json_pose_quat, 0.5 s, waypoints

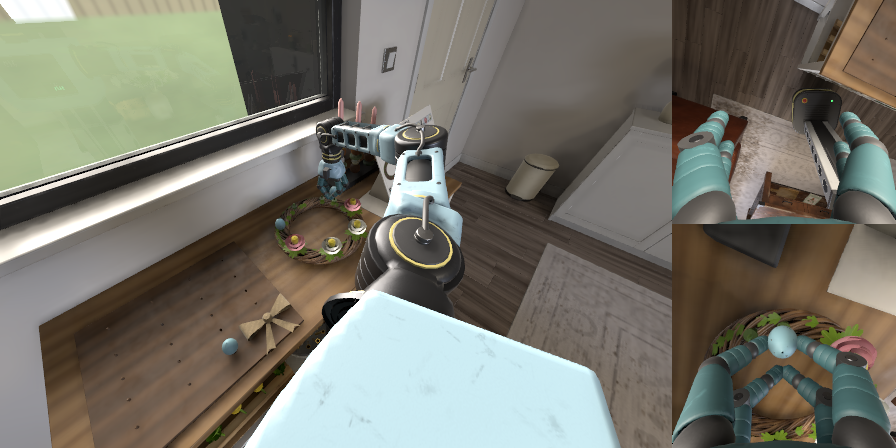R 349 -666 80, 0 0 -100, -100 -2 0, 23, tips 19 -21 130, 19 19 131, -19 4 130, -19 -7 130. L 346 305 283, 0 0 -100, 0 -100 0, 112, tips 19 66 131, 19 -66 131, -19 -66 131, -19 66 131. Base. Head -67 45. Camera 84 -76 582, 27 -65 -71, -92 -39 0
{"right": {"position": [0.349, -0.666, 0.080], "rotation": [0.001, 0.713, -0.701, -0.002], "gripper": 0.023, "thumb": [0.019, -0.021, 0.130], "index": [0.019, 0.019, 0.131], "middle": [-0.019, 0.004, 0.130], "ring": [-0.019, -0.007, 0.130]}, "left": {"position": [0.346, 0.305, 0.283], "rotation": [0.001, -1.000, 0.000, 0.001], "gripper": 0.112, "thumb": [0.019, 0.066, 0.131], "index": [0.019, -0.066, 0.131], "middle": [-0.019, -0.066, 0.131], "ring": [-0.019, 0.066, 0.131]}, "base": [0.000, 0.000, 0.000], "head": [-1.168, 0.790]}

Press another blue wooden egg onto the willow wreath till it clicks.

{"right": {"position": [0.349, -0.667, 0.069], "rotation": [0.001, 0.713, -0.701, 0.000], "gripper": 0.009, "thumb": [0.019, -0.007, 0.125], "index": [0.019, -0.004, 0.121], "middle": [-0.019, -0.016, 0.118], "ring": [-0.019, 0.013, 0.119]}, "left": {"position": [0.345, 0.305, 0.283]}}
